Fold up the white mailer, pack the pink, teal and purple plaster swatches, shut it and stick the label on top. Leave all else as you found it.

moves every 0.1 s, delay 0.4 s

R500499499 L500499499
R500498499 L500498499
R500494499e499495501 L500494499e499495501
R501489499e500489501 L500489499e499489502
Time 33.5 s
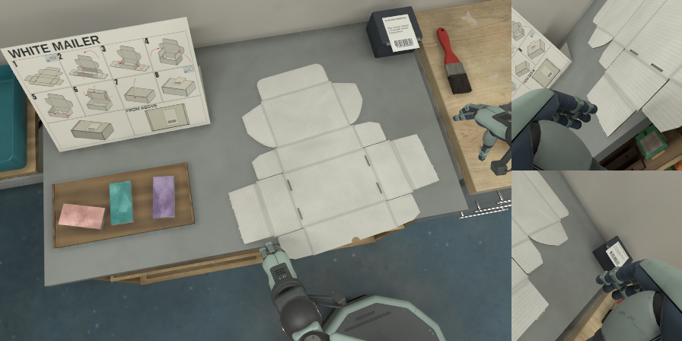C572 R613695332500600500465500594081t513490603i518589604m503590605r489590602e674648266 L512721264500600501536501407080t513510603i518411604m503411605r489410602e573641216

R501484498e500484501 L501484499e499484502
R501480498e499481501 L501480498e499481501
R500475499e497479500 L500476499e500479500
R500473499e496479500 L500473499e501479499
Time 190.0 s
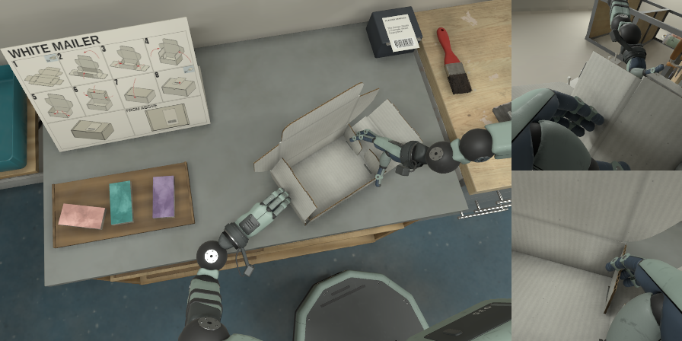C572 R566737332450582472464510593081t514471592i521605593m500611590r489608590e657655321 L512734303555559559448579469053t513492605i517427606m503424605r490422602e478679228

L516497509495501508500t500499500i500502500m500501500
L514500508494499510500i500503500m500502500r500502500
L510502505492498512500t500497500m500501500r500503500
L506503503490498514500t500492500i500505501m500502500r500506500
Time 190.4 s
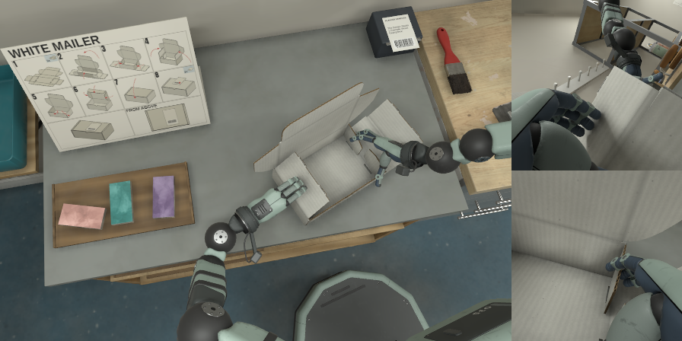C572 R566737332450582472464510593081t514471592i521605593m500611590r489608590e657655321 L519729308556565552441575470063t513498605i518421605m503423605r490422602e479671234

L505504503490498515500
L504505504490498515500t501491500m500503500r500504500
L504506503490497515500i499504500
L503507502490497515500r500502500e515477512
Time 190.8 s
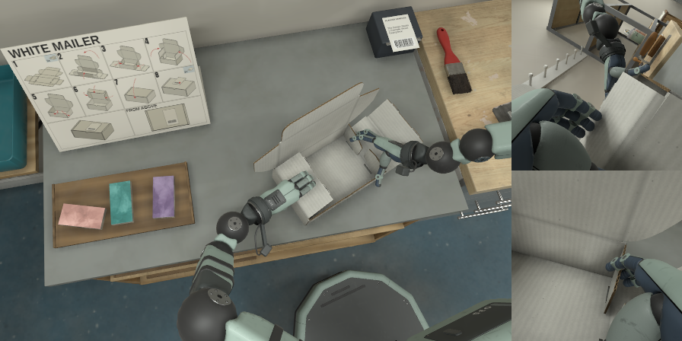C572 R566737332450582472464510593081t514471592i521605593m500612590r489608590e657655321 L524729311544578545431561461061t512498604i518423605m503425605r490425602e481659239

L503508502490498514500
L502509502491498513500t501493500i500505500m500503500r500503500
L501509501492498512500t501493500i500505500m500504500r500503500
L500508501493498510500t501493500i500505500r500503500
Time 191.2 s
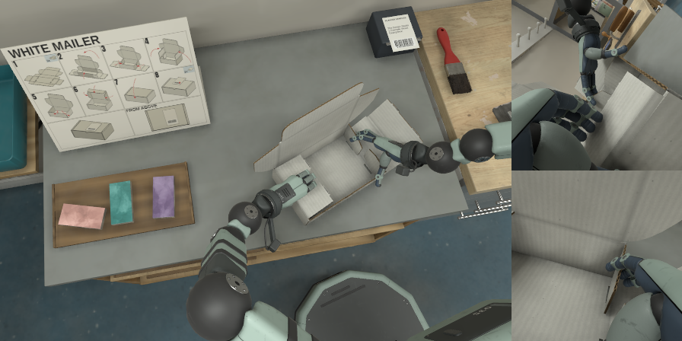C572 R566737332450582472464510593081t514471592i521605593m500612590r489608590e657655321 L524732311523592533421537451054t512494604i518426606m503428605r490430602e487645245

L500507500494498508500t501493500i500504500m500503500r500503500
L500507500495498507500t500493500i500504500m500503500r500503500
L499510499497499505500i500504500m500503500r500503500
L498512498t500493499i500505500m500504500r500503500
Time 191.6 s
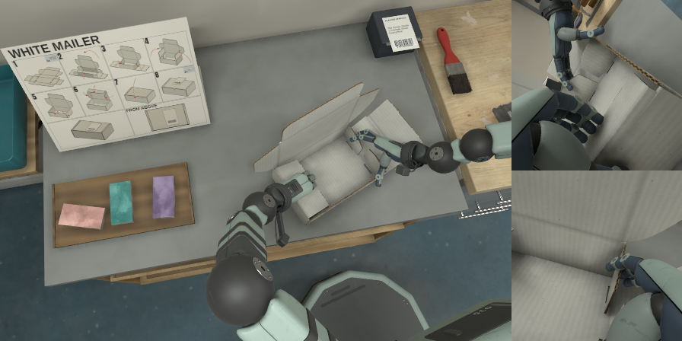C572 R566737332450582472464510593081t514471592i521605593m500612590r489608590e657655321 L524736311504598520418515445047t512490604i518430605m503430605r490433602e494637250

L498511497504500501500t501492499i500505500m500504500r500503500
L498509496509501501500t501491499i500506500m500504500r500504500
L498507496510501500500t501491499i500506499m500504500r500504500
L498507496510501501500t501490499i500507499m500505500r500504500
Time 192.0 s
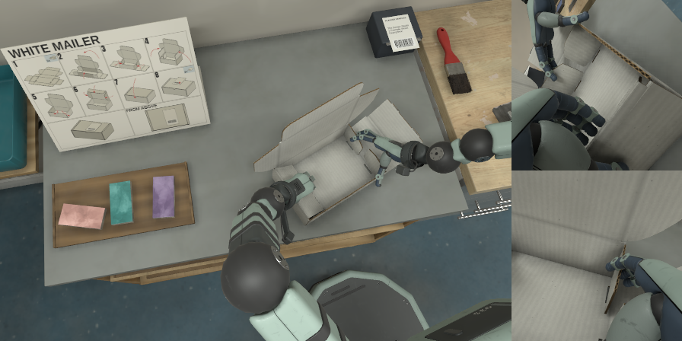C572 R566737332450582472464510593081t514471592i521605593m500612590r489608590e657655321 L523739311495599514418504443039t512486605i518434605m503434605r490436602e499634254

L496507495510503502500t501489498i500507499m500505500r500504500
L495507494508504503500t501489498i500508499m500505499
L496505495504503502500t501489497i500510498m500506498r500504500
L497504497501501501500t501490497i500511497m500507498r500503499
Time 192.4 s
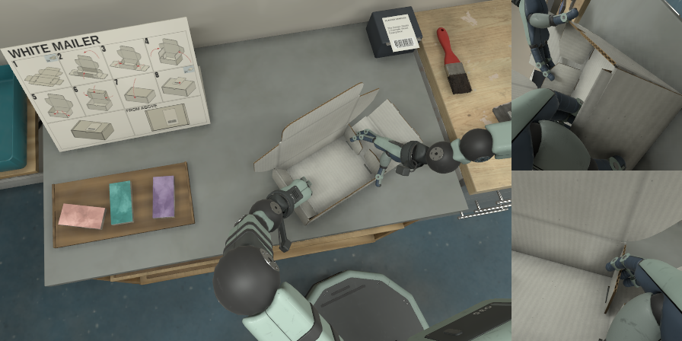C572 R566737332450582472464510593081t514471592i521605593m500612590r489608590e657655321 L522743310494596526417509444028t513480604i517439605m503439605r490441602e496638253

Lt501490497i500512497m501508498r500504499
Lt501490497i500512497r500504499
Lt501489497
Lt502488496i500512497m500507498
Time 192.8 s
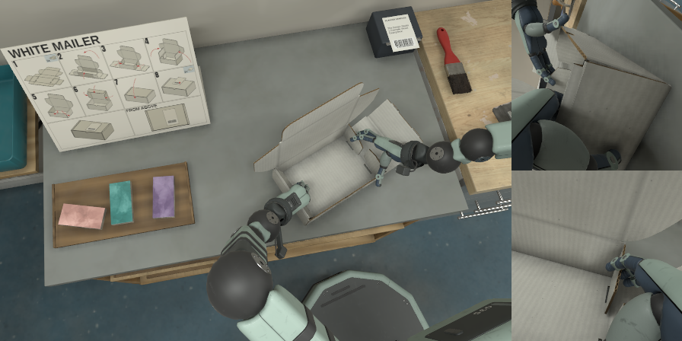C572 R566737332450582472464510593081t514471592i521605593m500612590r489608590e657655321 L521744309492593535415512449020t513474603i517441605m503441605r490443602e494641252

Lt502486496r500504499
Li499513497m500507498
Lt502484495i499513496m500508497
Lt502483494i499514496m500509497r501504499
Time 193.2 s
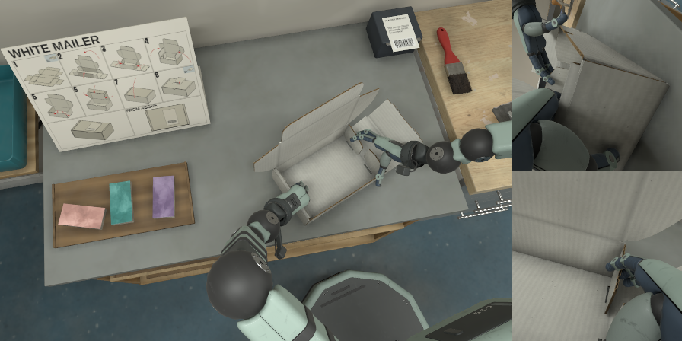C572 R566737332450582472464510593081t514471592i521605593m500612590r489608590e657655321 L520744309491593535415512449016t512472603i518443604m504444605r489445602e494641252

Lt503482493i500515495
hold
Lt503480492i500515495m501509496r500505498
Lt503480492i499516495m501510496
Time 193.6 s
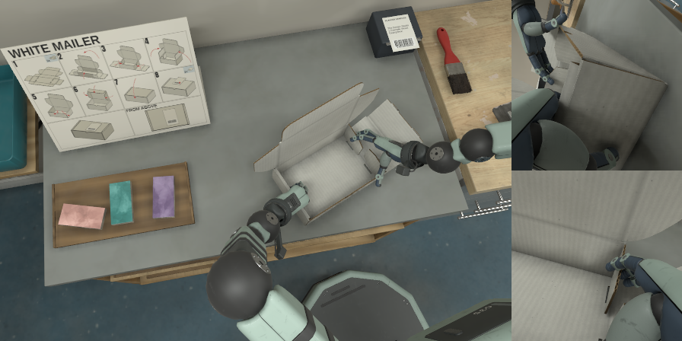C572 R566737332450582472464510593081t514471592i521605593m500612590r489608590e657655321 L520744309491593535415511449013t512471603i517445605m503445605r489446602e493641252

Lt503479491i499516494
Lt504478491i499517494m500510496
Lt504477490
hold
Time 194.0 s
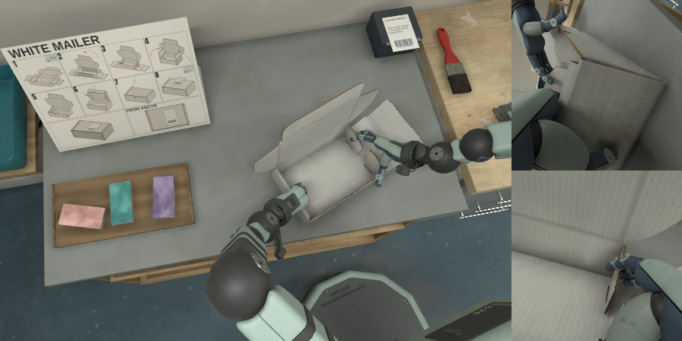C572 R566737332450582472464510593081t514471592i521605593m500612590r489608590e657655321 L520745309491593535415511449011t512470602i518446605m504446605r490447602e493641252

Lt504476488i499517492m500510495r501505499
Li499518492
L501501499501500500500t504482493i499513495m500508496r500504499
L501503499502501499500t503487495i499510496m501507497
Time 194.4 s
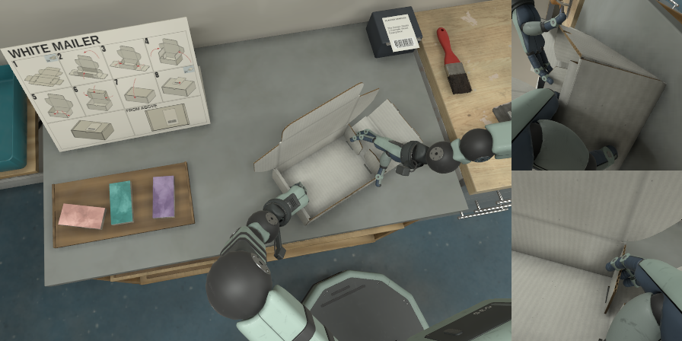C572 R566737332450582472464510593081t514471592i521605593m500612590r489608590e657655321 L520745309491593535415511449009t512469602i518447605m503447605r490448601e493641252

L501506498503501499500t503490497i498508497m501505497
L501509498t503492498i499507498m501505498
L501511498t503493498i499506498m500504498r501503499
L500512498t503493498i500504499m500502499r501501500
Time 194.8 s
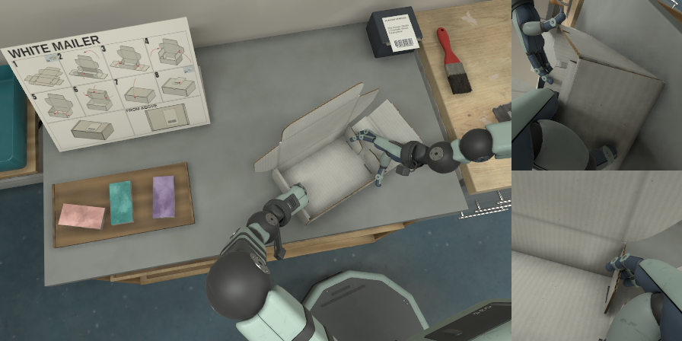C572 R566737332450582472464510593081t514471592i521605593m500612590r489608590e657655321 L520745309491593536415511449008t512469602i518448605m503448604r490448602e493641252

L499514498t502491497i500503499m500501500r500499501
L499515497i500502500m500500501
L498517497t502491498
L497519497i500501500r500501500
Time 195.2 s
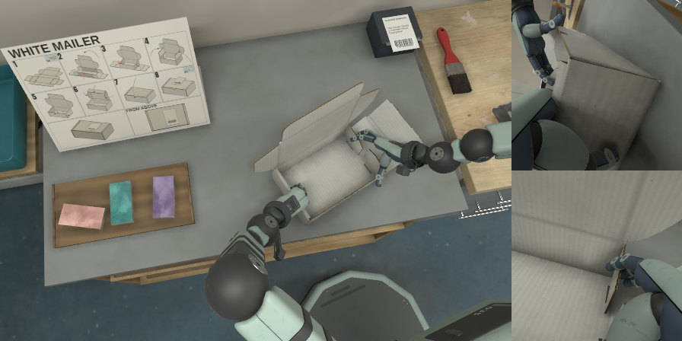C572 R566737332450582472464510593081t514471592i521606593m500612590r489608590e657655321 L520746309492592538415513450009t512472603i517450604m504450603r490450601e492643252

L497519497
hold
hold
hold
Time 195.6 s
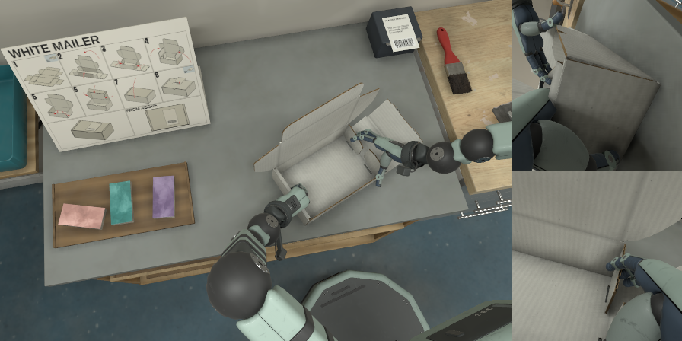C572 R567737332450582472464510593081t514472592i521606593m500612590r489608590e657655321 L521747309492592537415513449011t511474604i517451604m504450604r490449602e493644252

Lt504483494i500504498m500502499r500502500
Lt505472488i500510496m500505498r500503499
Li500510495r500503499
Li500510496m500505498r500503499
Lt503485495i500506498m500503499r500501500
Lt500499500i499500500m501500500r500499500
L497518497t500499500m501500500r501500500
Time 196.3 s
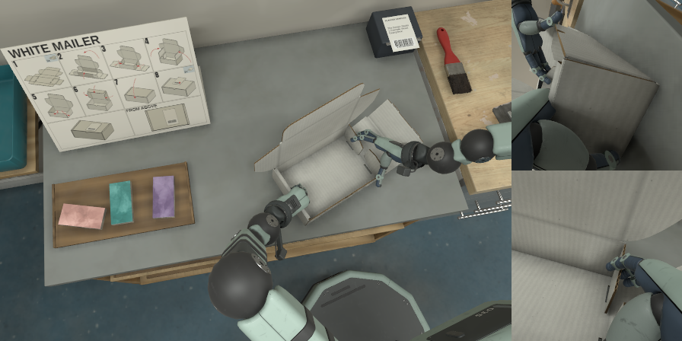C572 R567737331450582472464510593081t514472592i521606593m500612590r489608590e657655321 L521747309492593537415513449009t511473604i517452603m503451604r490451602e493645253

L496520496t500499500i500499500m500499500r500499500
L496521496t501499499
Lt501499499i500499500m499498500r500498500
L496518497500501503500t501497499m500499500r500499500
L497514498498501506500
L499508499498500509500t503498500i501496501m500498501r500498500
